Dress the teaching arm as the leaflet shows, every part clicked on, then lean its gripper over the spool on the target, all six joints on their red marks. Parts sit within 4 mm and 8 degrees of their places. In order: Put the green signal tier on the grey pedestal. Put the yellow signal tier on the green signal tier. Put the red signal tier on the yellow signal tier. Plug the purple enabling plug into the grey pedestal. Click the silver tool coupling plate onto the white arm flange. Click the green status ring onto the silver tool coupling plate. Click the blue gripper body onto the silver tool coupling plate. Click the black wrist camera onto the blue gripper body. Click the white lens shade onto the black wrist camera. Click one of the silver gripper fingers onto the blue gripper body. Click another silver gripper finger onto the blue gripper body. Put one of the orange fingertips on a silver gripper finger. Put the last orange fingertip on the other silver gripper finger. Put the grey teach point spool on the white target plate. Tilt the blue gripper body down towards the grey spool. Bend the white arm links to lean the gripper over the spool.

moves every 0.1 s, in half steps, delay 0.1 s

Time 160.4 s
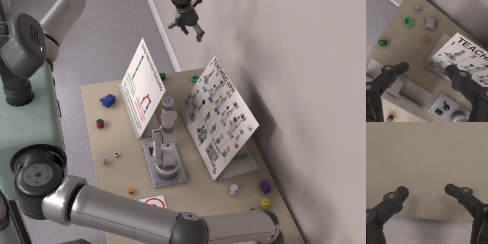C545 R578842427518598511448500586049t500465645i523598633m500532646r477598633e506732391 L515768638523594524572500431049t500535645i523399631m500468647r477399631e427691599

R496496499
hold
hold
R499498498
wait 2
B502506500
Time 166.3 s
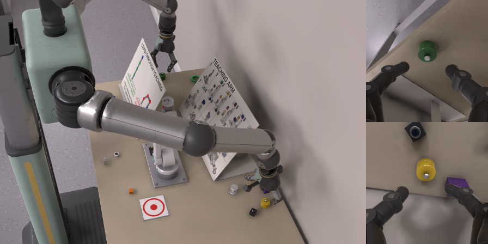C545 R586841501518598511448500586049t500465645i523598633m500532646r477598633e514731465 L484842680490598482588500452049t500535645i523399631m500468647r477399631e431727681

L497538495500502500500
L497536495
L497528497
L499520498t500499500i500498498m500502500r500498498
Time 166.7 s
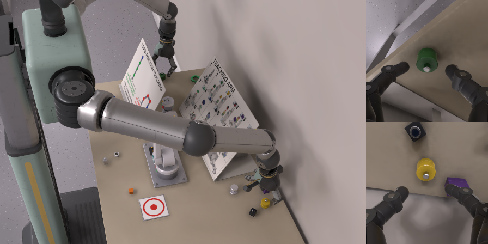C545 R586842501518598511448500586049t500465645i523598633m500532646r477598633e514731465 L484850679490598482587500451049t500535645i523399631m500468647r477399631e434731680

L499514498t500496500m500504500
L499508498t500492499i500499499m500513497r500499499
Lt500499500i500498498m500501500r500498498
Lt500498500m500499500
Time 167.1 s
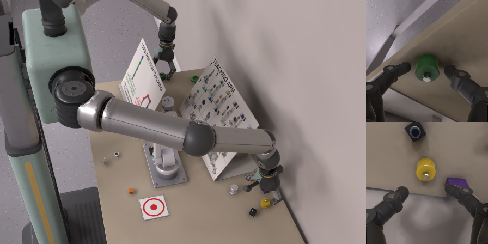C545 R586841501518598511448500586049t500465645i523598633m500532646r477598633e514731465 L484853679490598482587500451042t500532645i523400631m500472646r477400631e435733679

L498498499m500499501
Lt500496500m500504500
hold
Lt500496500m500504500
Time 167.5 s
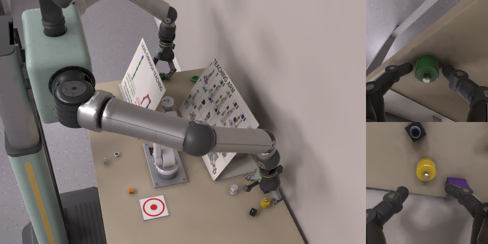C545 R586841501518598511448500586049t500465645i523598633m500532646r477598633e514731465 L484853679490598482587500452038t500530644i523400632m500474646r477400632e435733679

Lt500496500m500504500
Lt500496500m500504500
Lt500496500m500504500
Lt500494499i500498498m500510497r500498498
Lt500480493i500501500m500530486r500501500
Lt500468484i500503503m500546470r500503503
